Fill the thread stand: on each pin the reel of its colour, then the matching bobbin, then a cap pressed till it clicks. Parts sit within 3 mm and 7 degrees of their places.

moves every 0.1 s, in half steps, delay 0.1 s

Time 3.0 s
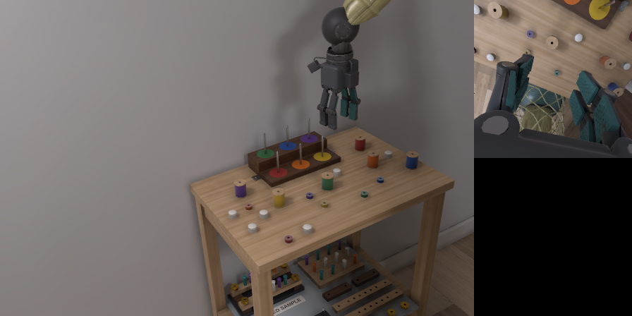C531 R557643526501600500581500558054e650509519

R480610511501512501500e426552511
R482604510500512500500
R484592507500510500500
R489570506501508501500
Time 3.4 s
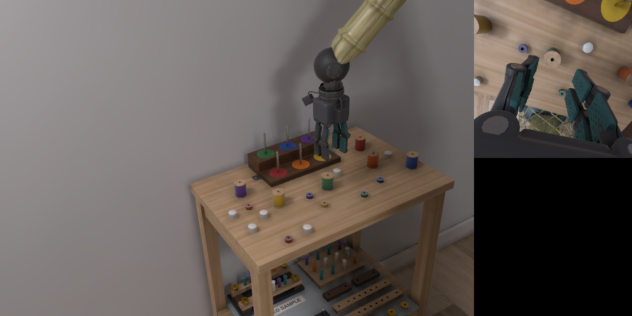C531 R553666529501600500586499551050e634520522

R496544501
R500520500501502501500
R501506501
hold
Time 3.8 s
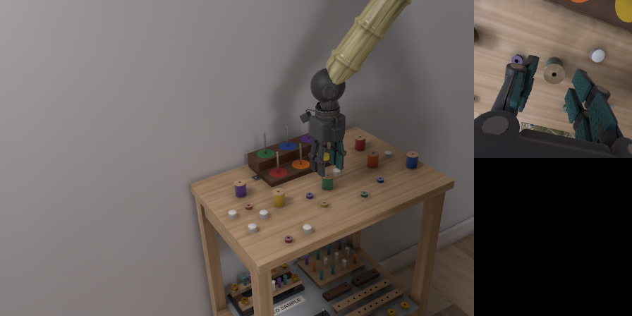C531 R552677530500600500588500547050e626526522

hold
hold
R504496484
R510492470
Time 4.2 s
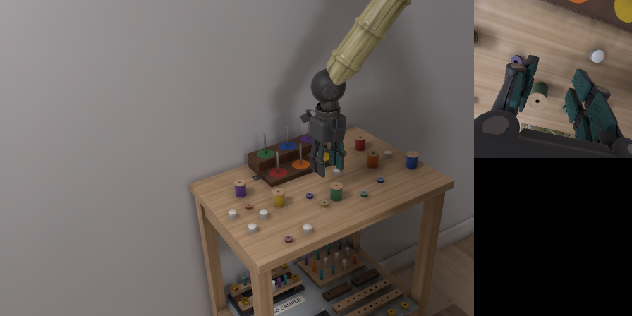C531 R552677530500600500588500547050e626526522

R513494456
R513502453e496488482
R510512467e493498493
R503516489e492506500
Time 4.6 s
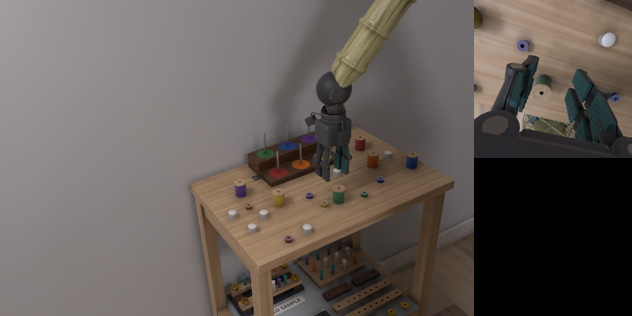C531 R554677522500600501588500547050e625522517

Re494506500
hold
hold
R501500499
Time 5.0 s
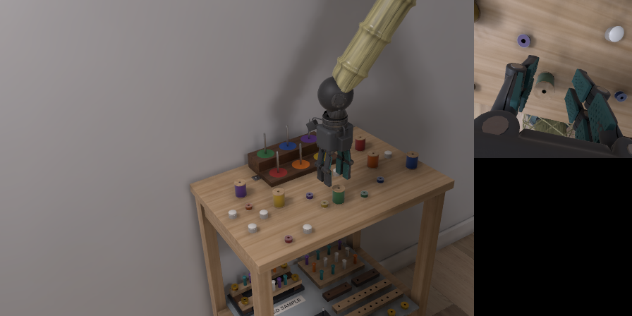C531 R555679520500600501588500547050e624523517

R501500499
R504494490
R507490479
R508490469
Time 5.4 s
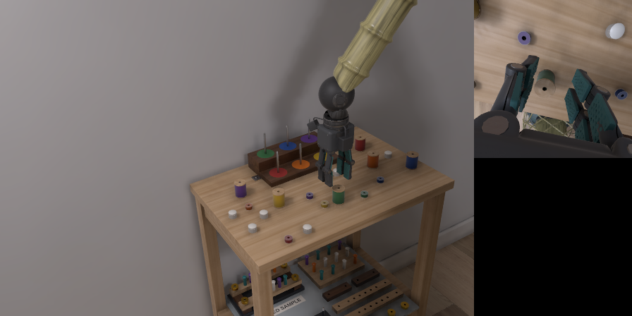C531 R556678518500600500588500547050e625522515

R508496466
R506506477
R503512492
R501510499
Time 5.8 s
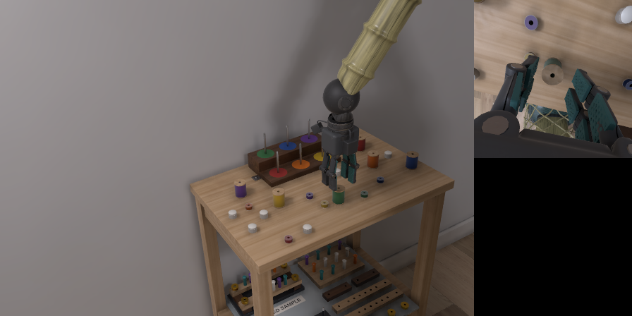C531 R557678513500600501588500547050e624520512

hold
hold
hold
R500502500
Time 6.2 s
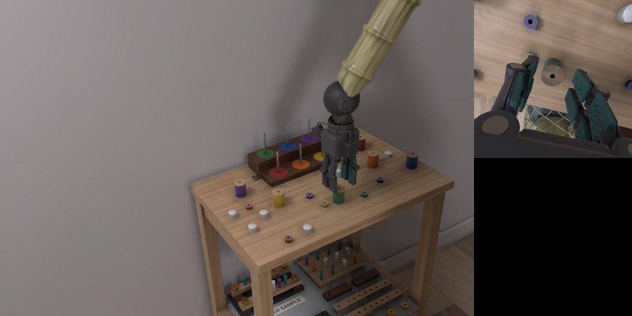C531 R557679513500600501588500547050e623521512

R499506501
R497510500
R499510499
R500510500
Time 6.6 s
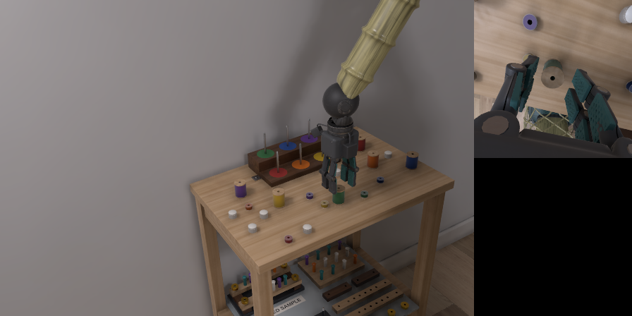C531 R557681513500600500588500547050e622522512

R500510500
R500510500
R500510500
R500510500
